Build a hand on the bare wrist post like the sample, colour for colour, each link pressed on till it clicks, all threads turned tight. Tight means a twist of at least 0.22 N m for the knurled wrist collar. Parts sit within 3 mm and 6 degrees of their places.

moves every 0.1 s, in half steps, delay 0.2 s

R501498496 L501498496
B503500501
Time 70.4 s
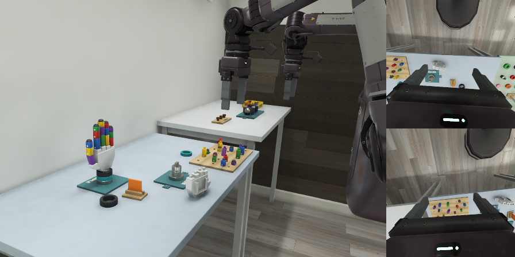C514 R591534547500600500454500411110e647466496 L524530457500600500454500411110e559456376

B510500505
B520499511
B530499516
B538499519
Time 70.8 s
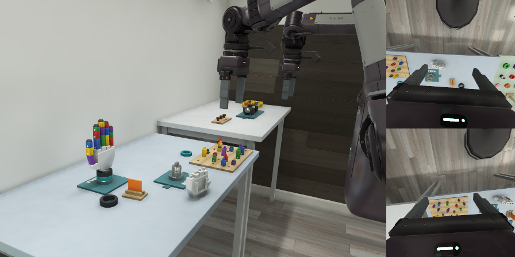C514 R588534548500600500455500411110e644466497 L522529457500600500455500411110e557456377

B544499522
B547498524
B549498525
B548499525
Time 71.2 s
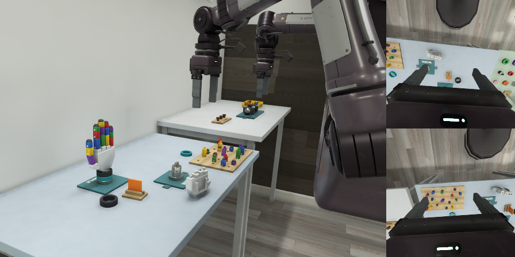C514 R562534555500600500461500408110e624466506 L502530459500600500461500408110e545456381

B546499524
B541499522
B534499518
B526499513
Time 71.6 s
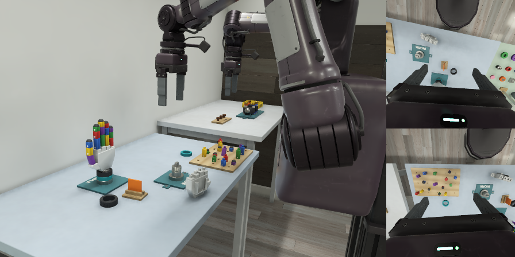C514 R532534560500600500468500405110e598466516 L479530460500600500468500405110e527456385

B517499508
B507500504
hold
hold
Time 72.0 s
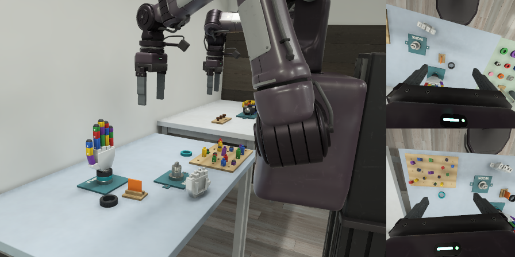C514 R517534562500600500471500404110e582466521 L467530460500600500471500404110e518456387

hold
hold
hold
hold
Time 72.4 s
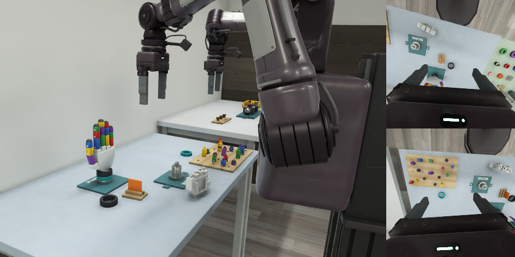C514 R518534561500600500471500404110e582466521 L469530460500600500471500404110e517456387

hold
hold
R503498497
R498500498500498500500 L500500498
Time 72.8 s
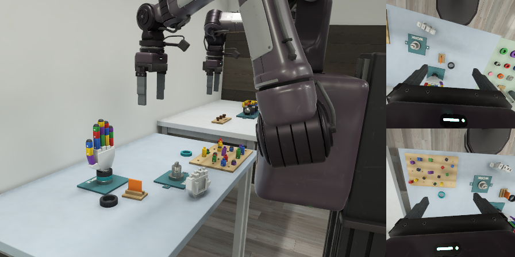C514 R517534561500600500471500404110e581466521 L468530460500600500471500404110e517456387

R496500501500492500500
R495502503500486500500
R495504503500480500500
R491504504500474500500e486504509
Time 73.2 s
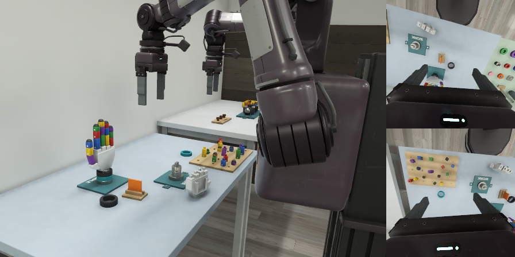C514 R516534562500600500475500403110e581466521 L468530460500600500471500404110e517456387

R488504506500468500500e483506512
R486506509500464500500e479508512
R483510511500460500500e477506509
R483512511500454502500e477506509
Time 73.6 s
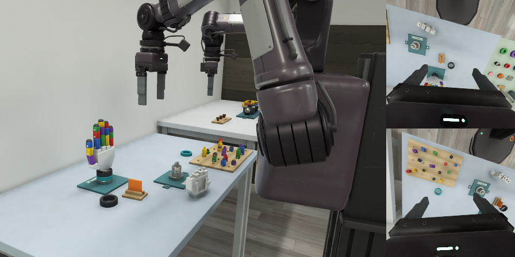C514 R514536563500600499496499400110e578467522 L468530460500600500471500404110e517456387

R483512512500448502500e477508511
R480514514502446500500e473510512
R478516516502442500500e470510514
R478518516500438502500e470512514
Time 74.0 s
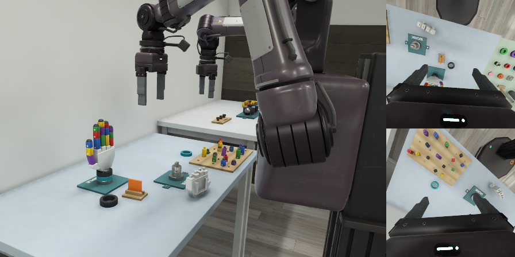C514 R510539567500600499533499405110e574468524 L468530460500600500471500404110e517456387

R480520516500436502500e470514514
R480520518500434500500e470516516
R479522520502432500500e468516515
R479524520502430502500e470516514
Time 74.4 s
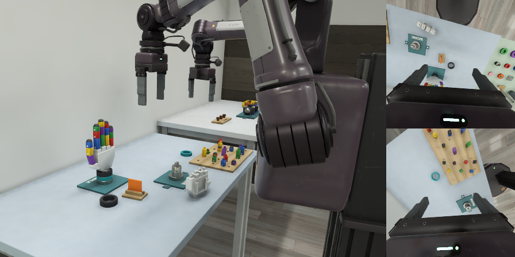C514 R504544571500600499573499431110e568470527 L468530460500600500471500404110e517456387

R480526518500430502500e470518514
R481526518500430502500e468520515
R483528519502432500500e470522514
R485528519502432500500e472522514
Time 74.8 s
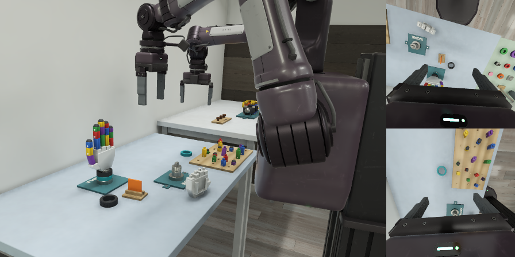C514 R499550576500600499597500478110e562474530 L468530460500600500471500404110e517456387

R487528520500432502500e473522512
R487526520500436502500e473522512
R490526518502438500500e475522511
R490526516502440500500e477522509
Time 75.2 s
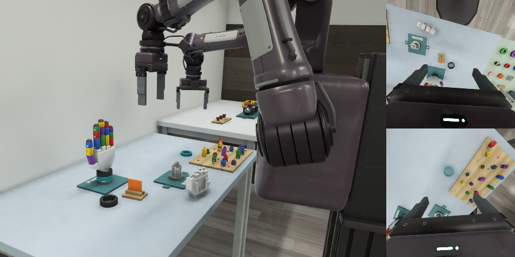C514 R496556581500600498596501529110e556478533 L468530460500600500471500404110e517456387

R493526515502444502500e479520510
R494524515502448502500e479520510
R497522514502452500500e479522510
R497520514500456500500e480520508
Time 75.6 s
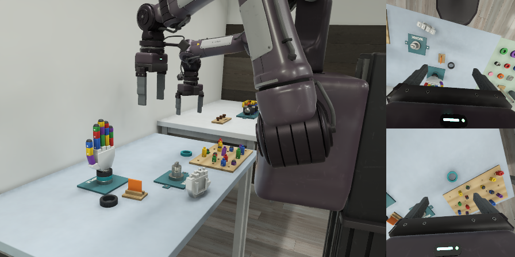C514 R493562585500600499574501567110e552482535 L468530460500600500471500404110e517456387

R497518512500462500500e480518506
R498516508502466500500e485516505
R499512506502472500500e487514503
R501508504500478500500e487512503
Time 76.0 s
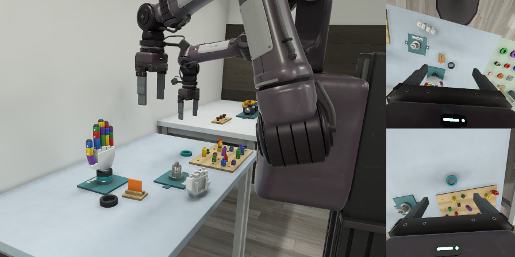C514 R492567588500600499549501587110e549486537 L468530460500600500471500404110e517456387

R502506502500482500500e489510504
R502504500500488500500
R502502500
hold
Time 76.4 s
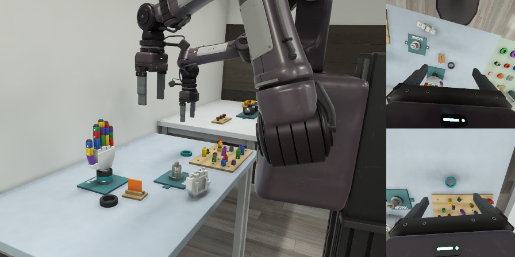C514 R492570590500600500534500594110e548488537 L468530460500600500471500404110e517456387

R503496497502500500500
R503496497
hold
hold
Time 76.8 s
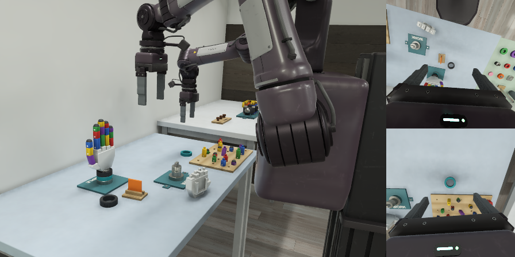C514 R492570590500600500532500595110e548488538 L468530460500600500471500404110e517456387

hold
R503496495
hold
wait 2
R501518496500486500460 L495502476500496500500
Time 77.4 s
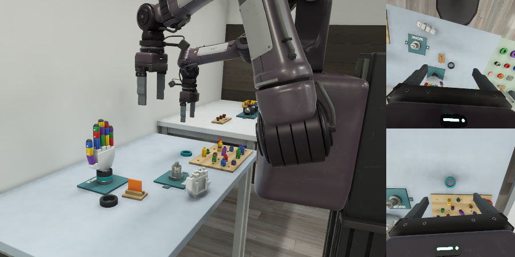C514 R492570590500600500533500595110e549487538 L468530460500600500471500404110e517456387

R501540494500472500460 L488508454500490500500
R503558495500458500460 L480512428500478500500
R503566497500448500462 L475516410500466500500
R503570497500444500500 L471518401500460500500e486498444
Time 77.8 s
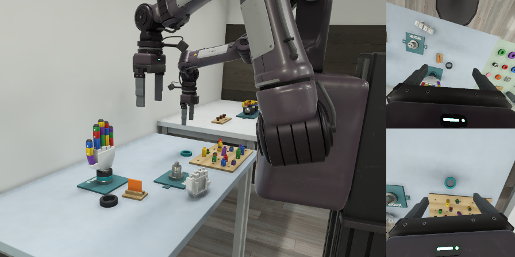C514 R492574590500600500523500597106e549489538 L467531456500600499475500403110e517455384

R503570497500444502500 L472520399500458500500e473504438
R503572497502450502500 L472520399500458500500e466510435
R501570496502460500500 L472520399500460500500e462516434
R503556497500478500500 L470520399498460500500e460522433
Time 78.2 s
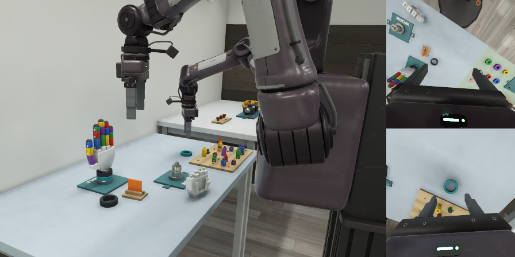C514 R493590589500600499481501598068e548493540 L460535435500600500504500400110e515454370

R501538496 L470520399498460500500e458530433
R500520498 L470518399498458502500e458536431
L472518399500458502500e461542430
L472520399500460500500e470540434
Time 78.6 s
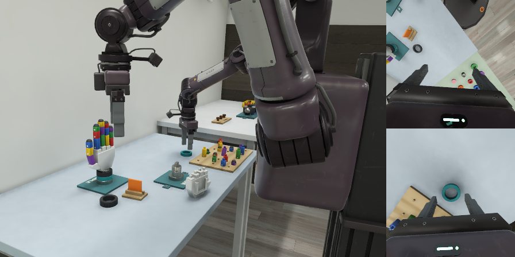C514 R493603589501600500463501593068e545498542 L454540413501600500534500406110e507459353

R503496497 L470520397498460500500e485532447
L469518401498460502500
L473516410500462502500
L481512430500474500500e492528465
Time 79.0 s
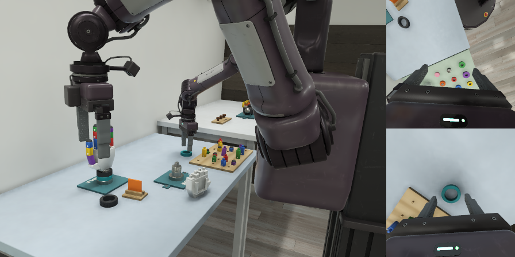C514 R493604589500600500463500593068e545499542 L447544391501600500561500421110e502467337

L486508452500488500500e487526477
L494504474e490514491
hold
L502498500
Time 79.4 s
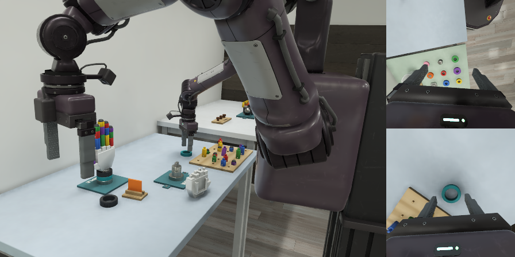C514 R493604589500600500463500593068e545499542 L442547376500600501576500435110e501473328

hold
hold
hold
L503500497
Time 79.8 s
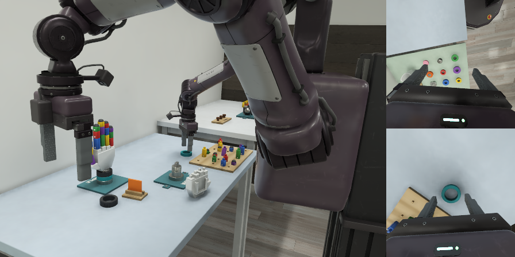C514 R493604589500600500463500593068e545499542 L442547375500600500576500435110e501474328

L503498495
hold
hold
hold
R500510498
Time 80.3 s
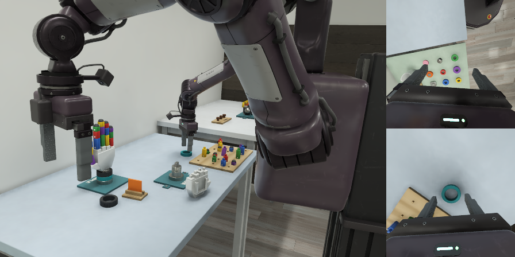C514 R493604589500600500463500593068e545499542 L442547375500600500576500435110e501474328

R500522500
R500528500
R502526500502498502460
R502518498502498502460
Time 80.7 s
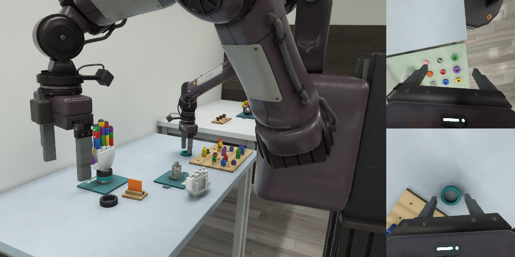C514 R492608589500600500463500593068e545501542 L442547375500600500576500435110e501474328

R500508498500500500460
R500502498
R500498498500500500460
R503498497500500500490
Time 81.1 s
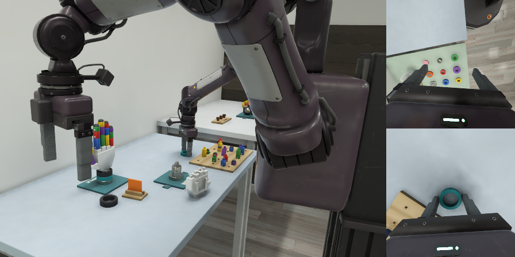C514 R492611590500600500463500593053e544503543 L442547375500600500576500435110e501474328

R503498497500500500490
R502498498500500500490
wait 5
R501478496
R500456490500496500500
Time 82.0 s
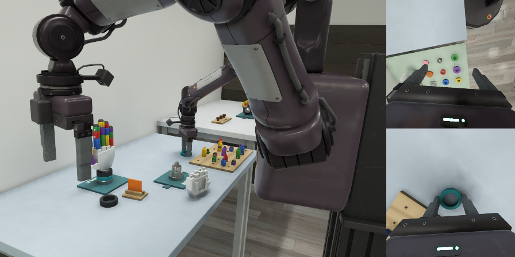C514 R492611590500600500463500593052e544503543 L442547375500600500576500435110e501474328

R499436469502486500500
R497428448500476500500e523450487
R494432427500470500500e526452485
R493446412500466500500
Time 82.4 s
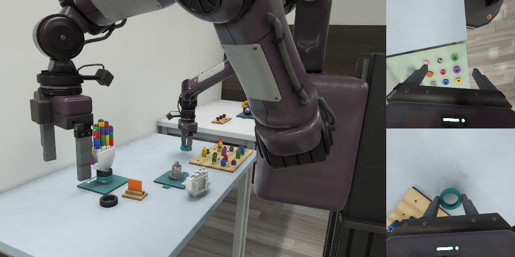C514 R492602585500600500456499590052e546497542 L442547375500600500576500435110e501474328

R493458406500466500500
R491466404498466498500
R490474401498466498500
R491480397500468500500e506484491
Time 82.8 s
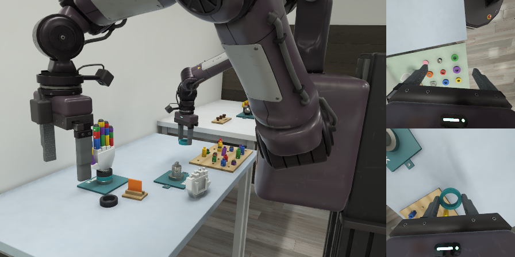C514 R490591566499600501435499576052e554487538 L442547375500600500576500435110e501474328

R491484397500468500500e506496499
R491490397498466500500e497496497
R490496399498466500500e488502497
R490500399500468500500e482504498
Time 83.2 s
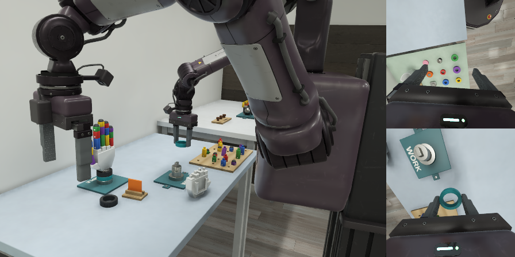C514 R488587544500600501418500557052e556482536 L442547375500600500576500435110e501474328

R492508402500474500500e474514504
R492514410500480500500e467514501
R494522435 L502500500
R498522463498496502500e475514501
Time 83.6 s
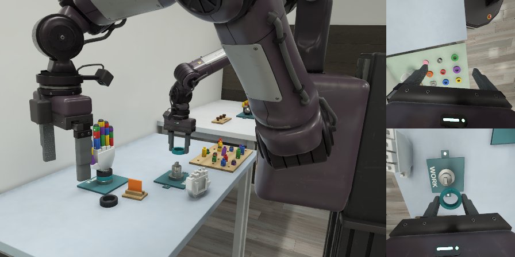C514 R486588522500600501407500537052e553483536 L442547375500600500576500435110e501474328

R500514484e488514508
Re493508503
hold
hold
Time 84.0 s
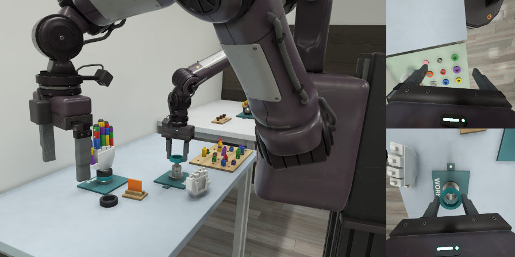C514 R485592515500600500406500534052e548486536 L442547375500600500576500435110e501474328

R502498500
hold
R502498502
R502498502
R502500502
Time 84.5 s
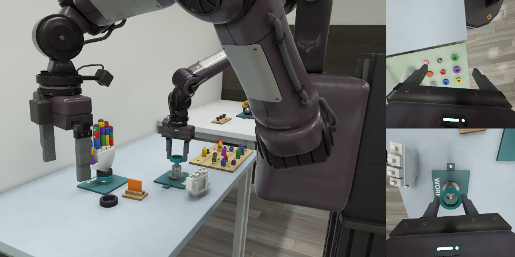C514 R485592515500600500406500534052e548486536 L442547375500600500576500435110e501474328

hold
hold
hold
R503504497
R503510497
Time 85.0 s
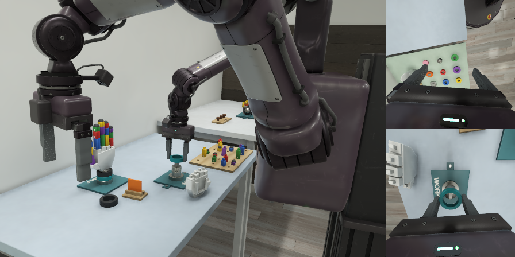C514 R485592516500600500406500534052e548486536 L442547375500600500576500435110e501474328

R503518497
R502524498
R502518500
R502512500
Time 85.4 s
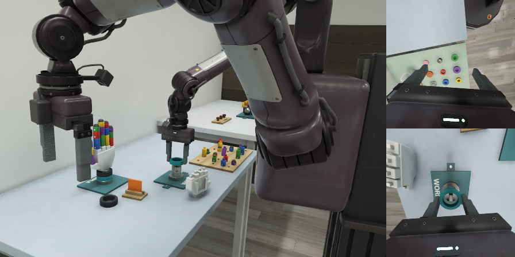C514 R485595515500600500406500534052e547487536 L442547375500600500576500435110e501474328

R502508500
R502508500
hold
hold
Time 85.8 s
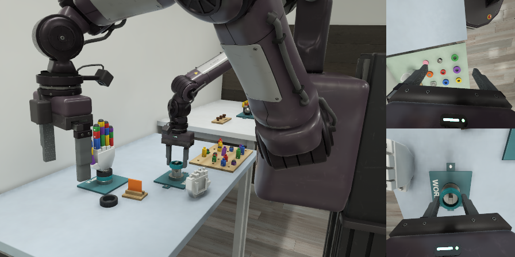C514 R485598515500600500406500534052e546488537 L442547375500600500576500435110e501474328

hold
R502512498
R502526498
R500530500
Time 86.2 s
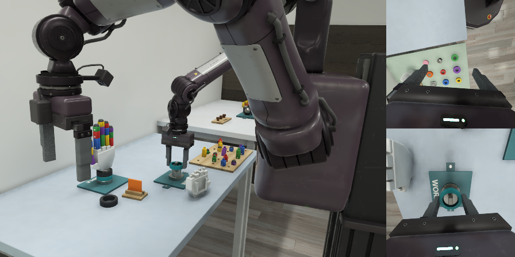C514 R485599515499600500406500534052e545488537 L442547375500600500576500435110e501474328

R500526500
R502518500
R502508500
hold
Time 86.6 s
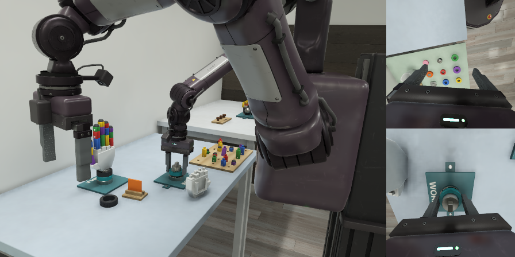C514 R484605515500600500406500534052e542491537 L442547375500600500576500435110e501474328

hold
R502500498
hold
R502500498500500500513
hold
R502498500
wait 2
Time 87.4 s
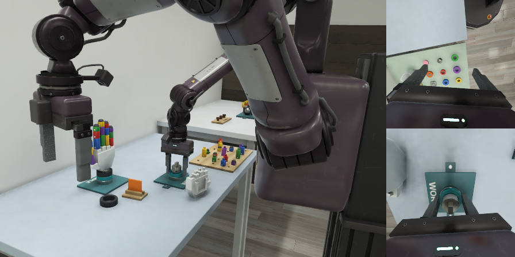C514 R485606515500600500406500534052e542491537 L442547375500600500576500435110e501474328

hold
hold
hold
R502480498
R502460498
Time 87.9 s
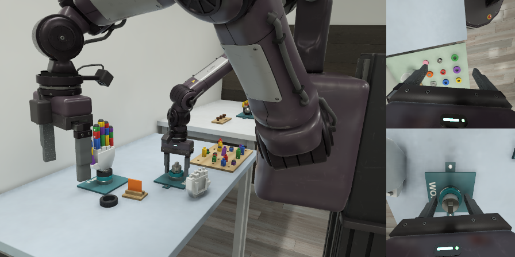C514 R485606516500600500406500534065e542491537 L442547375500600500576500435110e501474328

R502438498e521480497
R501420496e526474494
R499408494e525466487
R500406490e524466483
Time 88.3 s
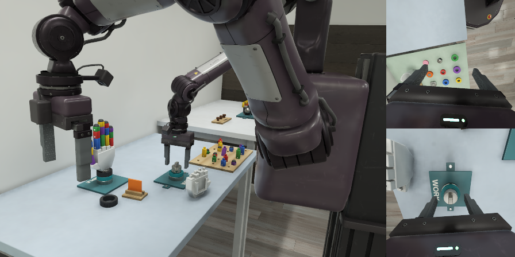C514 R484596515499600500406499534065e546488537 L442547375500600500576500435110e501474328

R501410488e520468482
R502420490e515470481
R500438492e508476483
R501460494e501486488
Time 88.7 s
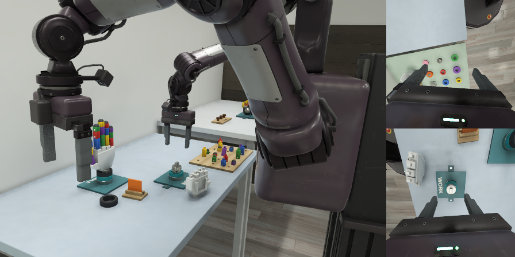C514 R484576513499600500406499534065e553481534 L442547375500600500576500435110e501474328

R501480496
hold
R502498500
hold
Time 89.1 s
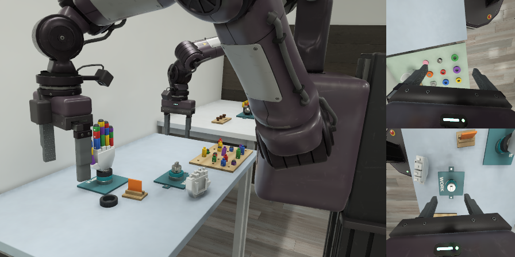C514 R484568512500600500406500534065e555477532 L442547375500600500576500435110e501474328

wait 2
R503498503500502500500
R506494510500502502500
R507492514497504503500
R509490516497504505500
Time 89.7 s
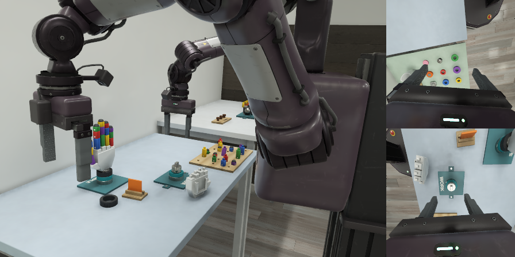C514 R484568513500600500406500535065e555477532 L442547375500600500576500435110e501474328

R510488519495504505500e523502505
R512488521495506505500e527502506
R514488522494508507500e533508510
R515488524492506508500e538512513
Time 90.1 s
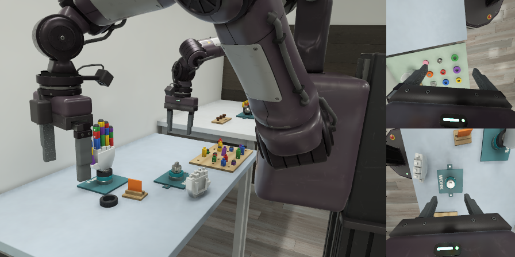C514 R486566517496600496408498538065e560478534 L442547375500600500576500435110e501474328

R516486522490506510500e542516514
R516488520488506509500e544520514
R516490518485506511500e544526514
R515492514485504513500e547530517
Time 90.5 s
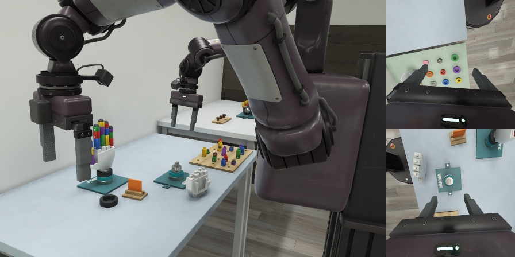C514 R489563522489599490410494543065e570481537 L442547375500600500576500435110e501474328

R515494507483504512500e545536518
R512496501480502514500e543544518
R510498494480500516500e537552517
R503500486478498516500e535556518
